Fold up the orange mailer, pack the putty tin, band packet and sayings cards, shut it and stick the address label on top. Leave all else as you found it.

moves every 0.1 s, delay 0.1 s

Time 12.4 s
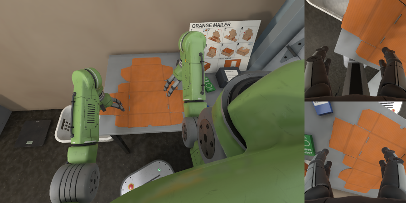C559 R536643356500600500411500454126t518426647i518574647m482574647r482426647e537608284 L445655325500600500589500546126t518574647i518426647m482426647r482574647e449609250

R500499499 L500499499
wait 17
Lt500499500i500501500m500501500r500499500
Rt500506500i500494500m500494500r500506500 Lt500494500i500506500m500506500r500494500
Rt500512500i500489500m500489500r500511500 L500498499t500488500i500512500m500512500r500488500
Rt500511500i500489500m500489500r500511500 Lt500489500i500511500m500511500r500488500
Rt500509499i500490499m500490499r500510499 Lt500491500i500511500m500511500r500489500
Rt500506500i500489500m500489500r500511500 Lt500494500i500511500m500511500r500489500
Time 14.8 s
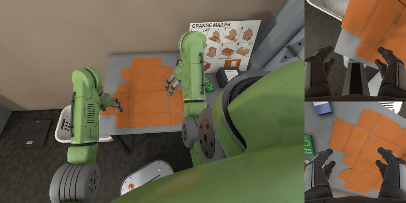C559 R536643356500600500411500454108t518438647i518562647m482562647r482438647e537608284 L445655325500600500589500546108t518562647i518438647m482438647r482561647e449609250

Rt500505500i500489500m500489500r500511500 Lt500495500i500511500m500511500r500489500
Rt500505500i500488500m500488500r500512500 Lt500495500i500511500m500511500r500489500
Rt500507500i500490500m500490500r500510500 Lt500493500i500509500m500509500r500496500
Rt500508500i500496500m500496500r500504500 L499499498t500492500i500504500m500504500r500496500
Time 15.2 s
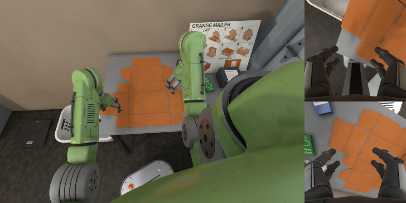C559 R536643356500600500411500454087t518445647i518548647m482548647r482452647e537608284 L445655325500600500589500546087t518555647i518451647m482451647r482549647e449609250

Rt500508500i500497500m500497500r500503500 L499499497t500492500i500503500m500503500r500496500
Rt500499500i500495500m500495500r500505500 Lt500501500i500505500m500505500r500494500
Rt500510500i500477497m500477497r500523497 Lt500489499i500523497m500523497r500478497
Rt500502500i500499500m500499500r500501500 Lt500499500i500501500m500501500r500499500
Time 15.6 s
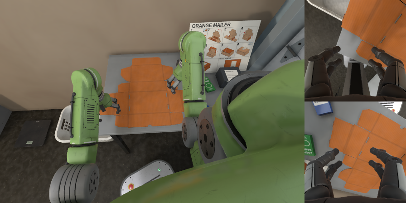C559 R536643356500600500411500454070t518453647i518538646m482538646r482462646e537608284 L445655325500600500589500546070t518547647i518461647m482461647r482540646e449609250

Rt500506500i500496500m500496500r500504500 Lt500496500i500503500m500503500r500496500
Rt500499500i500511501m500511501r500489501 Lt500502500i500489501m500489501r500510501 B500502498
Ri500507500m500507500r500493500 B500509493
B500520484
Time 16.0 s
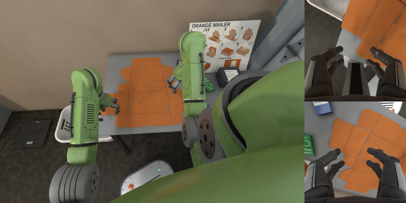C560 R536643356500600500411500454066t518457647i518539647m482539647r482461647e537608284 L445655324500600500589500546068t518544647i518460647m482460647r482540647e449609249

B501532475
B502542467
B502551460
B503558453
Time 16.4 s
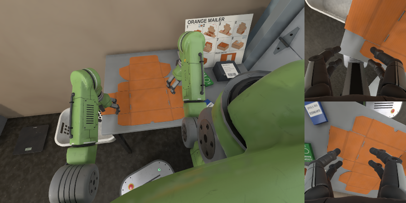C560 R535643356500600500411500454071t518456647i518543646m482543646r482457646e536608284 L444654324500600500589500546072t518544647i518457647m482457647r482543647e448609249

B503563449
B504566447
B504568446
B504567447
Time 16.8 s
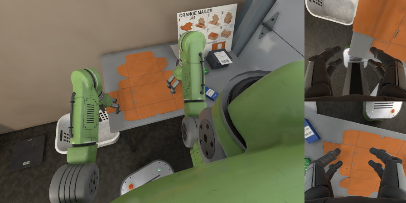C559 R536643357500600500411500454071t518456647i518543646m482543646r482457646e539608287 L445654325500600500589500546072t518544647i518457647m482457647r482544647e451609250

B503564449
B503558453
B502551458
B501543466
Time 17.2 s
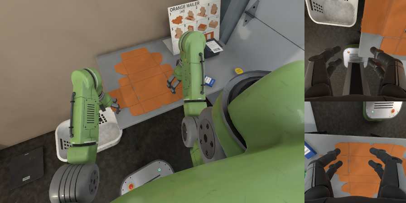C559 R536643357500600500411500454071t518456647i518543646m482543646r482457646e540608287 L446655325500600500589500546072t518544647i518457647m482457647r482544647e452609251

B501533473
L503499500 B501522482
B500511491
hold
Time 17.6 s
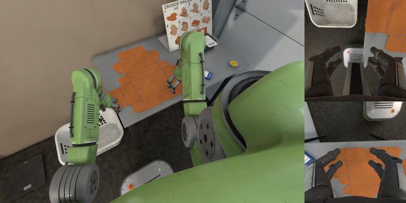C559 R537643357500600500411500454071t518456647i518543646m482543646r482457646e539608285 L446655325500600500589500546072t518544647i518457647m482457647r482544647e450609250

hold
hold
hold
hold
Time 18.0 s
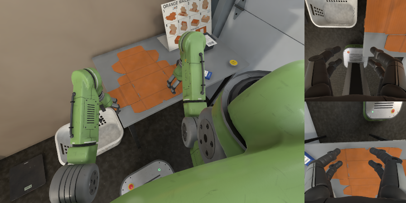C560 R536643356500600500411500454071t518456647i518543646m482543646r482457646e537608284 L445654324500600500589500546072t518544647i518457647m482457647r482544647e448609249

hold
hold
R502500500500498499500
R504501502501495498500
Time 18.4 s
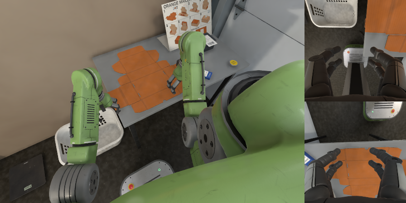C559 R536643356500600500411500454071t518456647i518543646m482543646r482457646e538608284 L445655325500600500589500546072t518544647i518457647m482457647r482544647e449609250

R506501504501491497500
R507502506502488496500
R509503509502485495500
R510503512503483494500e500501505
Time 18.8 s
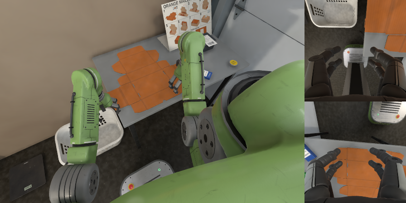C559 R539644360506600502421506439071t518456647i518543646m482543646r482457646e537609286 L445655325500600500589500546072t518544647i518457647m482457647r482544647e449609250

R512503515503480493500e500500505
R513503518504476492500e500501506
R513502522505473491500e500502506
R512502526505472490500e499502506
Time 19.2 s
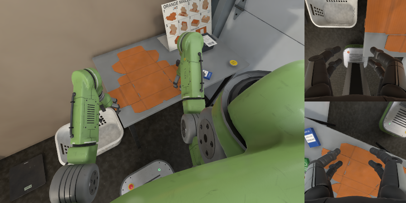C559 R545646368514598510446516417071t518456647i518543646m482543646r482457646e537609288 L445655325500600500589500546072t518544647i518457647m482457647r482544647e449609250

R511501531506470489500e499502508
R510500536508467487500e499502507
R509497541509465486500
R508494545510465484500
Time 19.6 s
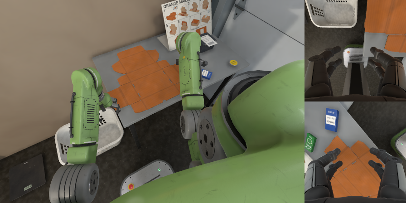C559 R550646383523594527492529405071t518456647i518544646m482543646r482457646e537609292 L445654325500600500589500546072t518544647i518457647m482457647r482544647e449609249

R507492548511465482500e499504509
R508489550512466478500e499502509
R512484552513468474500e500502508
R517479552514470469500
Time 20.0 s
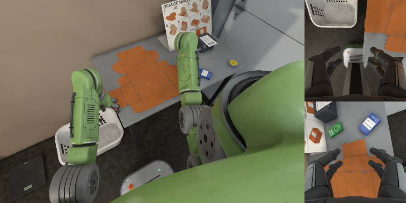C559 R554642405531580552546535418071t518456647i518544646m482544646r482457646e537610297 L445655325500600500589500546072t518544647i518457647m482457647r482544647e449609249

R523473550513473464500
R528466547513477457500
R530460543512479451500
R526455539510481445500
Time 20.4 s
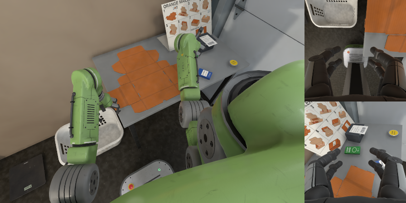C560 R566628426546548575583506445071t518456647i518544646m482544646r482457646e537612302 L445654324500600500589500546072t518544647i518457647m482457647r482544647e449609249

R517452536508481440500
R502455533505481436500
R487463531501480434500
R471475530498479435500
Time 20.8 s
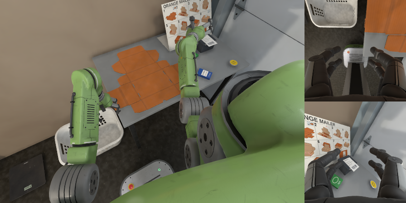C560 R568609441544501590569436467071t518456647i518544646m482544646r482457646e539615308 L445654324500600500589500546072t518544647i518457647m482457647r482544647e449609249

R459489528495477436500
R452504524492476438500
R451517520491476442500
R454526515490476446500e506501515
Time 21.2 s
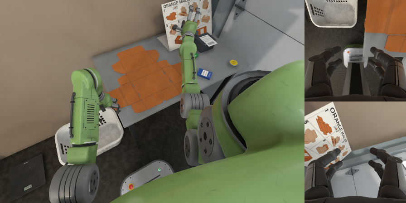C560 R552608451512488599510401487071t518456647i518544646m482544646r482457646e540615312 L445654324500600500589500546072t518544647i518457647m482457647r482544647e449609249

R460531510489476449500
R468534505489477453500
R476534501490478456500
R483532497490478459500
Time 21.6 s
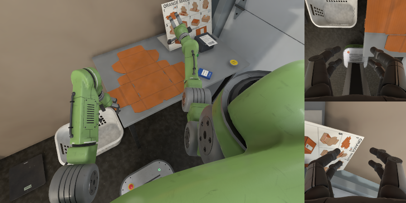C560 R535623456474511596440420493071t518456647i518544646m482544646r482457646e543614319 L445654324500600500589500546072t518544647i518457647m482457647r482544647e449609249

R490530493490479463500
R497528491490480466500
R502526489490482469500
R507523488491483472500
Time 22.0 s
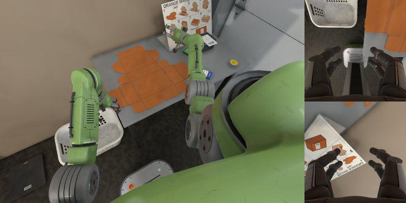C560 R532636453461540583412456480071t518456647i518544646m482544646r482457646e546609324 L445654324500600500589500546072t518544647i518457647m482457647r482544647e449609249

R511521486491485475500
R514517486491486477500
R514515486492488479500
R515512487493489482500
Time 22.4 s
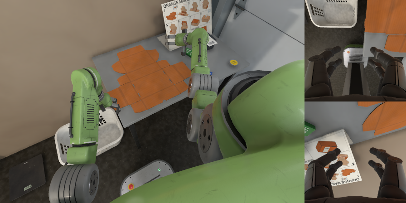C560 R537644448462560571408481467071t518456647i518544646m482544646r482457646e547605327 L445654324500600500589500546072t518544647i518457647m482457647r482544647e449609249

R514510488493491485500
R513507489494492488500
R511506491495494490500
R508504493496496492500
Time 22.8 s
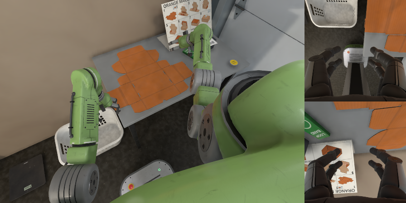C560 R543649443467573560410496456071t518456647i518544646m482544646r482457646e549602329 L445654324500600500589500546072t518544647i518457647m482457647r482544647e449609249

R505501495497497495500
Re500519502
R500499498
hold
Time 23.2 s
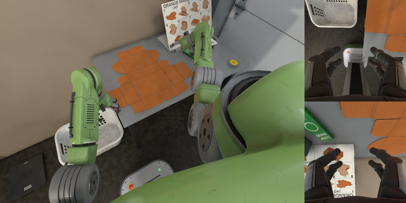C560 R545651442469577556412500453071t518456647i518544646m482544646r482457646e550600330 L445654324500600500589500546072t518544647i518457647m482457647r482544647e449609249

hold
hold
R500498498
R500497497
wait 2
R499499498
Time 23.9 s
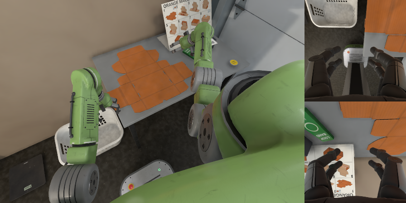C560 R545650441469577556412500453071t518456647i518544646m482544646r482457646e550600330 L445654324500600500589500546072t518544647i518457647m482457647r482544647e449609249

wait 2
L498500499500500501500
L494501500501500503500
L489502502502500506500
L482503504502500509500
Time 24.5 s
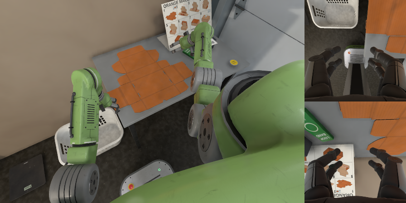C560 R545650441469577556412500453071t518456647i518544646m482544646r482457646e549600330 L444654325497600500589502546072t518544647i518457647m482457647r482544647e449609249

L476503507503501512500
L470503509504501515500
L465501511505502518500
L460497513506502522500
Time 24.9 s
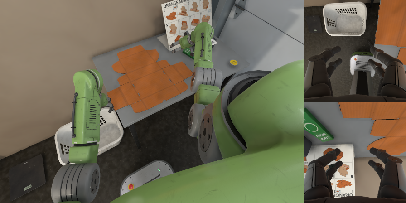C560 R545650441469577556412500453071t518456647i518544646m482544646r482457646e550600330 L431656329476597506587519545072t518544647i518457647m482457647r482544647e449611250

L456493515507503525500e501506501
L454489518507505527500e501505501
L454483520508506529500e501505500
Re500499501 L456476523509508532500e502509501
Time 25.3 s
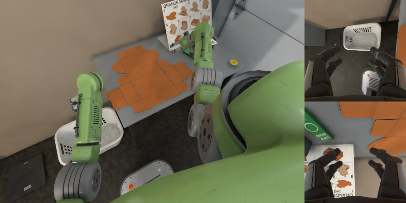C560 R545650441469577556412500453071t518456647i518544646m482544646r482457646e550600330 L411651338444581517578545543072t518544647i518457647m482457647r482544647e449613251

L461468527509510534500
L468461530509513535500
L477456533508515536500
L488453536507518537500
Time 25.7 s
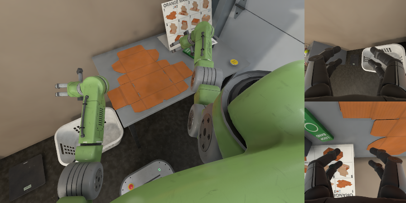C560 R545650441469577556412500453071t518456647i518544646m482544646r482457646e550600330 L397635351418545536557573539072t518544647i518457647m482457647r482544647e450616251

L502451540507521538500
L516451542506524538500
L530453543504526537500
L543456543503528535500
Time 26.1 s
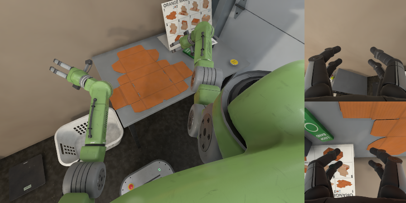C560 R545650441469577556412500453071t518456647i518544646m482544646r482457646e550600330 L400616367420503560528590533072t518544647i518457647m482457647r482544647e450619252

L555461543501529534500
L564470540498530534500
L571483536494531533500
L573498531491530531500
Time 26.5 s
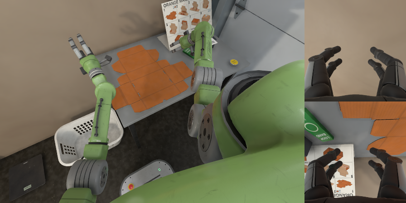C560 R545650441469577556412500453071t518456647i518544646m482544646r482457646e549600329 L429601387462472588491596526072t518544647i518457647m482457647r482544647e451622254

L571510526488529530500
L565522520484527530500
L557530515482524528500
L547534510480520527500
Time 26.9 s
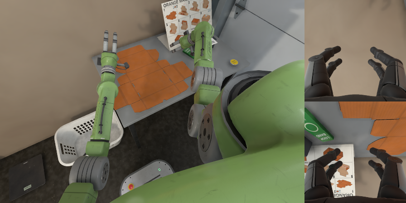C560 R545650441469577556412500453071t518456647i518544646m482544646r482457646e549600329 L457609397506485599460590516072t518544647i518457647m482457647r482544647e451623257

L535538506478517526500
L521540502477513525500
L508542498476509524500
L497540494476505523500
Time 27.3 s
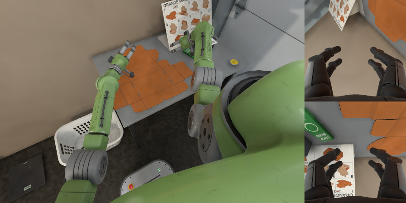C560 R545650441469577556412500453071t518456647i518544646m482544646r482457646e549600329 L468627398523521595432573500072t518544647i518456647m482457647r482544647e451613261

L487537492477501521500
L479533490478498520500
L474528487479496519500
L470522485481495519500
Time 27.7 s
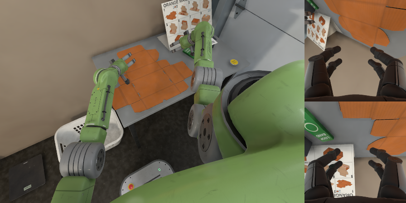C560 R545650441469577556412500453071t518456647i518544646m482544646r482457646e549600329 L460642395511554584414548481072t518544647i518456647m482456647r482544647e451606264

L468518484482494517500
L468512484484492516500
L469508484486492514500
L472504485488492513500
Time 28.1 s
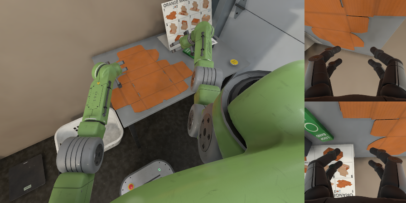C560 R545650441469577556412500453071t518456647i518544646m482544646r482457646e550600329 L448649389491570571409523466072t518544647i518456647m482456647r482544647e451602266

L475501486490493511500
L480499487492494509500
L483498489494495507500
L488498492496496505500
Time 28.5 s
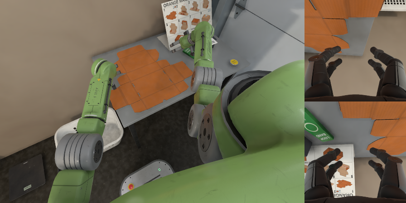C560 R545650441469577556412500453071t518456647i518544646m482544646r482457646e549600329 L437650383474576559411504455072t518544647i518456647m482456647r482544647e451599268

L493499494498497503500
L497499497
hold
hold
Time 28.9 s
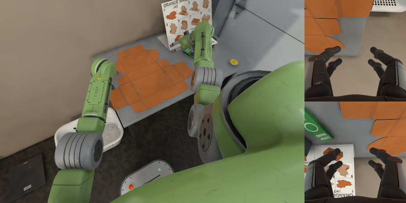C560 R545650441469577556412500453071t518456647i518544646m482544646r482457646e549600329 L435649382470576557412500453072t518544647i518456647m482456647r482544647e451599269

R499512498e500498502 L499513498e500511503
R499525498e500497502 L499527498e500517503
R499533499e500497503 L499534498e500517503
R500531500 L500532500500500500500
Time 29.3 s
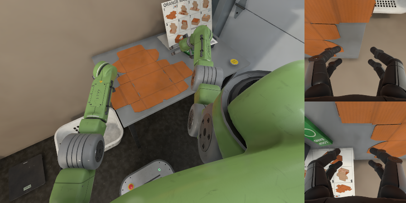C560 R544657441469577557412500453071t518456647i518544646m482544646r482457646e550598330 L434658382470577557412500453072t518544647i518456647m482456647r482544647e451603269

R500533498 L500533499
R500530498501500499500 L499531498
R499523497 L499524497
R498513495 L498514495
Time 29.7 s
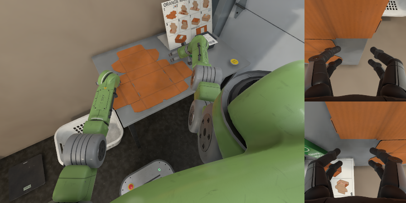C560 R544669441470577557412500452071t518456647i518544646m482544646r482457646e550601332 L434670382470577556412500453072t518544647i518456647m482456647r482544647e451606270

R495505485e496524484 L496505485e499502499
R492502472 L492503472e497510476
R490502467 L490503467i500501500
R489502469i500503501 L489503469
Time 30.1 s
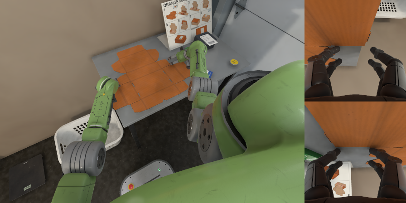C560 R542672435470576557412500453070t518456647i518542646m482544646r482457646e548610325 L432672375470577557412501453074t518544647i518455647m482456647r482544647e450610265

R489503470 L489503471499500501500i500502500
R489503469499500500500 L489502469
R488503466i500504500 L488502466i500503500
R488503463 L487502464
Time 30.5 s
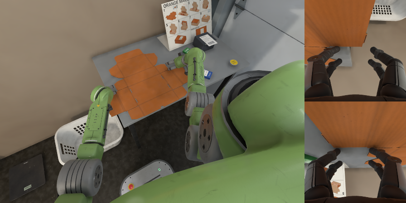C560 R537672422470576557412500453070t518456647i518542647m482544646r482457646e544617310 L427672362470577557412501453074t518544647i518455646m482456647r482544647e449614250

R487503462 L487502463i500503500
R487503462i500504500 L487502463i500503500
R487503463 L487502464e500506467
R488503463 L487501465e501510467
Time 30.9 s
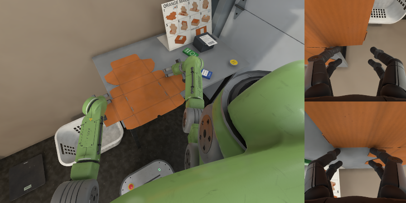C559 R533672409470576557412500453071t518456647i518544646m482544646r482457646e542621299 L423673350470577557412501453072t518544647i518457646m482456647r482544647e448615240

R488503465 L488501465e502510468
R488503466 L489500467
R489503469i500503501 L489500470
R491503471 L491500474i500500501e504501477
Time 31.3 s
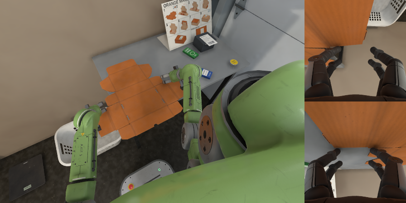C559 R528672395470576557412500453072t518456647i518544646m482544646r482457646e539624282 L418672335470577557412500453071t518544647i518458646m482456647r482544647e449617224

R492503475 L492500477i500499501e504505480
R493503480 L494499481i500498500e504504484
R496503487 L496500489e502501491
R499503494500500499500 Le501499497
